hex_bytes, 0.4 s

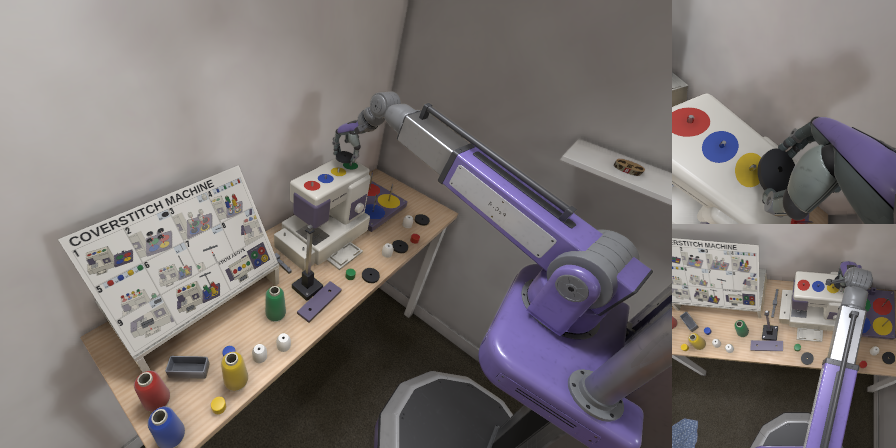R 79 597 1014, 1 100 -1, -74 1 67, 52, tips 15 13 122, 24 81 123, 6 80 123, -8 28 65, -17 31 56. Base. Camera 921, 6 66 75, 100 -8 0

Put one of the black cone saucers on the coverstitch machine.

38A8CD9087F880762C98A800800800800800800800800800800800800800800800800800800
